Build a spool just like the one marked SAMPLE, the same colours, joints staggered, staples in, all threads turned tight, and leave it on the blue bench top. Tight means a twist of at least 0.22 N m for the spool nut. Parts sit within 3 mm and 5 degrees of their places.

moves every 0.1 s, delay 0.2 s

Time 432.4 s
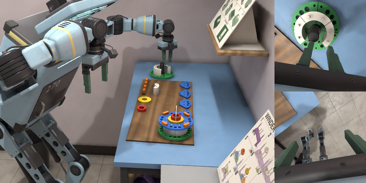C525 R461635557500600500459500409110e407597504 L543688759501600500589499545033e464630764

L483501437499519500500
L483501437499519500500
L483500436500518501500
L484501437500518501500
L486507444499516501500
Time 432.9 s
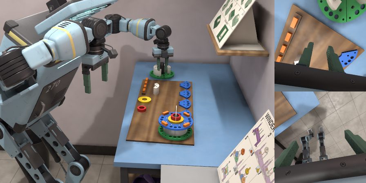C525 R461635557500600500459500409110e407597504 L533688726501600500599499512033e466630763

L488512454499514501500
L491514470500509500500
L495512484500504500500
L499507494
L500503498499501500500
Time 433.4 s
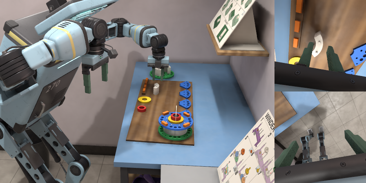C525 R461635557500600500459500409110e407597504 L526692702500600501599500488033e474634758

hold
hold
L500504499
L500509498
L500512498
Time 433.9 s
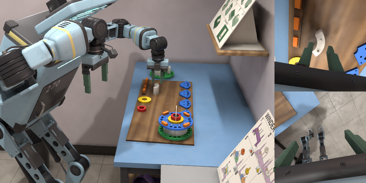C525 R461635557500600500459500409110e407597504 L526694701500600500599500487033e474634758

L501513499
L500512500
L500509500
L500505500
L500503500500500500479
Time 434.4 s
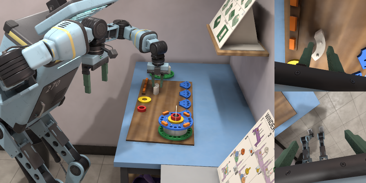C525 R461635557500600500459500409110e407597504 L526700700500600500599500487033e475636758

hold
hold
hold
L500499500
L500494501
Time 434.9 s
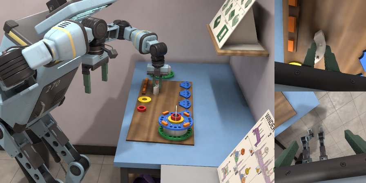C525 R461635557500600500459500409110e407597504 L526701700500600500599500487020e475636758

L501486503500501500500
L504475511500505500500
L508468522500509500500
L513474538500515500500
L516487551500521501500
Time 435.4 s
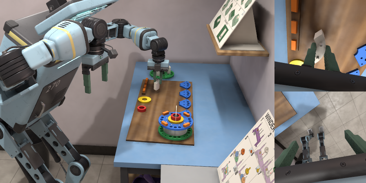C525 R461635557500600500459500409110e407597504 L528691705501600500598499479020e472633759

L519495558500524501500
L520498560500525500500
L520500561500525499500
L520500560500525499500
L518500553500523500500
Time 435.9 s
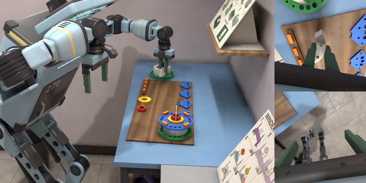C525 R461635557500600500459500409110e407597504 L538688736500600499580499440020e465629763

L515500544501519500500
L509501529501513499500
L505502514500507499500
L502510505
L501518501
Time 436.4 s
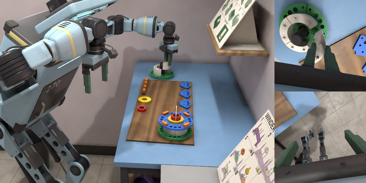C525 R461635557500600500459500409110e407597504 L545688756501600499559498420020e467630762

L500519500
L500514500
L499507500
L500502499
hold
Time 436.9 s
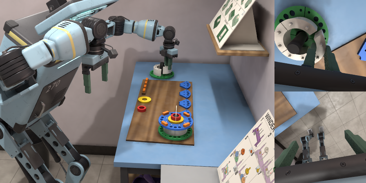C525 R461635557500600500459500409110e407597504 L546696756501600498559498419020e468631762

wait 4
L500499500
hold
hold
hold
L497501503501501500500
L495503505
L495505505500501500500
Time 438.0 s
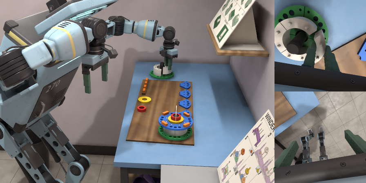C525 R461635557500600500459500409110e407597504 L546696756501600499558498419020e468631762

L496505503
L498505502
L499505501
L500505500
L500504500
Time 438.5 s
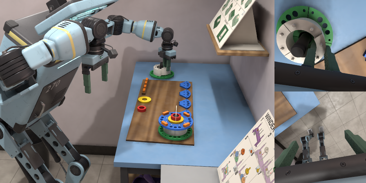C525 R461635557500600500459500409110e407597504 L544699758501600499557498418020e467630762

L500503500
L500502500
hold
hold
L500500500500500500510
L500500500500500500504
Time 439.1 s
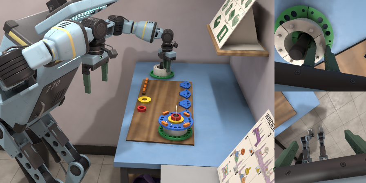C525 R461635557500600500459500409110e407597504 L544700758501600499557498418020e467631762

hold
hold
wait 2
L500497500
L500491500
L500481500
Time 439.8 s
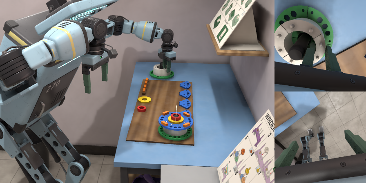C525 R461635557500600500459500409110e407597504 L544700758501600499557499418024e467631762

L500468499
L501466497500502500500
L502474494500504500500
L506486484500511501540
L511495468500522501540
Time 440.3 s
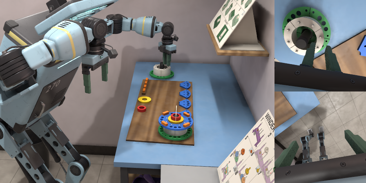C525 R461635557500600500459500409110e407597504 L544687757502600499556498417024e466629763

L516500454500531500540
L519501444500538500540
L521501440501541501527e532512479
L521501439501542501500
L521506438500542500500
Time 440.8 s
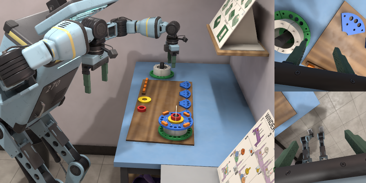C525 R461635557500600500459500409110e407597504 L551684735501600499506499400078e478635755

L520519439500542501500
L519530443500539501500
L517539450500535501500
L512536463500526500500
L507524479500515499500e509507486
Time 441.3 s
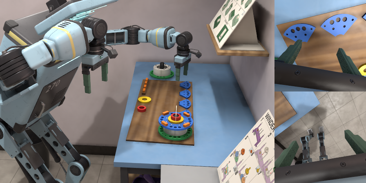C525 R461635557500600500459500409110e407597504 L562693703500600500435500424084e495644738

L503513491500507499500
hold
hold
hold
L501503499
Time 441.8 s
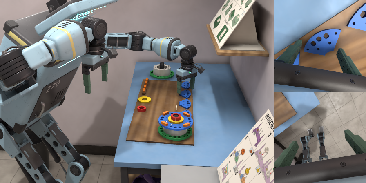C525 R461635557500600500459500409110e407597504 L564703694500600501420501439084e497646733

L501507498
L501509498
L501508499
L500505499
L500502500499500500480
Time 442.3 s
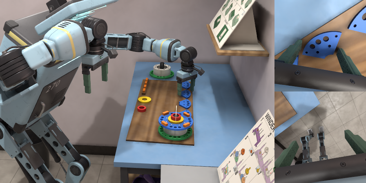C525 R461635557500600500459500409110e407597504 L565706693500600500421500439084e498647732

L500501500
hold
hold
L500499500
L500495501
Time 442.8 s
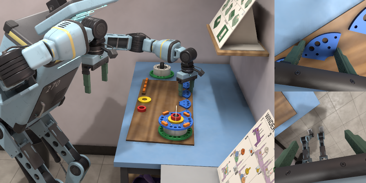C525 R461635557500600500459500409110e407597504 L565707693500600500421500439069e498647733

L499487503500498500500
L497473512500494500500
L493461524500488500500
L488456540500481500500
L484456553500475501500
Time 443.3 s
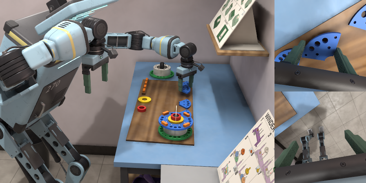C525 R461635556500600500459500409110e407597504 L563696699501600500427500432069e495643737

L482461560500471500500
L481470562500470500500
L481484563500470501500
L481494564500470500500
L481499563500470500500
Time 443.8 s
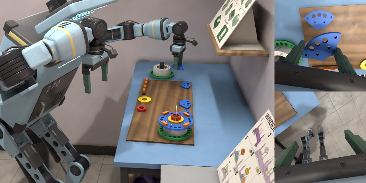C525 R461635557500600500459500409110e407597504 L554678731500600499471500404069e481635753

L481499562500470500500
L481499563500470500500
L481500562500471500500
L483504555500473500500
L486510547501477500500
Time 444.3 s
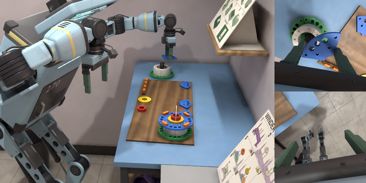C525 R461635557500600500459500409110e407597504 L544678765500600498527498404069e467629762

L491523531501486500500
L495532516501493500500
L498528506
L499517501
L499508500
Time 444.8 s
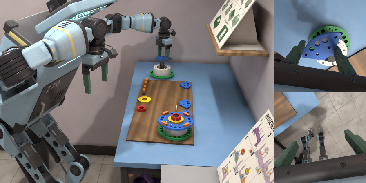C525 R461635557500600500459500409110e407597504 L540689780500600499550499414069e464629763

L500502500
hold
hold
L500501498499498500500
L499502496499496500500
L499503496500496500500
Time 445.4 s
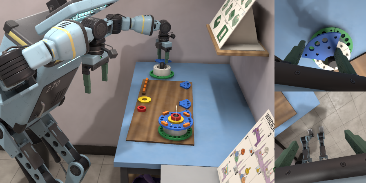C525 R461635557500600500459500409110e407597504 L540692780501600499551498414069e464629763

L499503498
L500504499
L500504499
L500504499
L500504500
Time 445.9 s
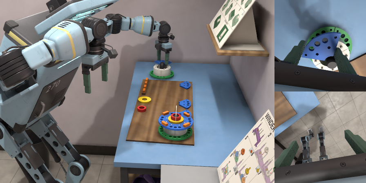C525 R461635557500600500459500409110e407597504 L539694779500600498554498416069e464629764

L500504500
L500503500
L500502500
hold
hold
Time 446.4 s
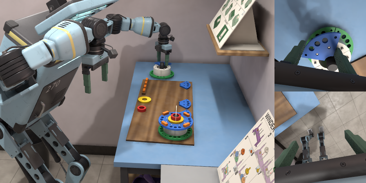C525 R461635557500600500459500409110e407597504 L539696779500600498554498416069e464629764

L500500500500499500510
L500499501500499500504
L500494501500500500500
L500487500
L500477499
L501471497500502500500
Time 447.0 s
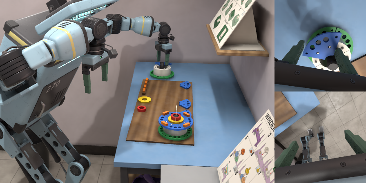C525 R461635557500600500459500409110e407597504 L539693779500600499554499416073e464629764

L506478489500509500500
L512490478500517500511
L521498463500529500500
L528500450500539501500
L531501443500544501500
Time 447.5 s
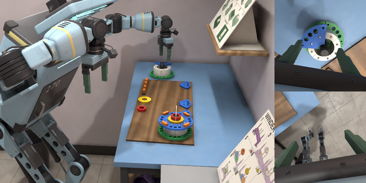C525 R461635557500600500459500409110e407597504 L543684772501600499537499407084e465629763

L532504442500545500500
L532513442500545500500
L531525443500545500500e533516472
L528535449500540500500
L524538456500534500500
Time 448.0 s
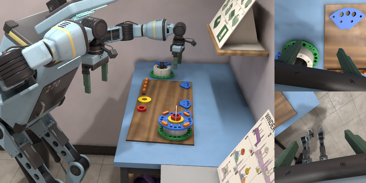C525 R461635557500600500459500409110e407597504 L561689738500600499449499414084e485639750

L514531472500522500500
L507519486500512499500
L503508496
L501502499500501500500
hold
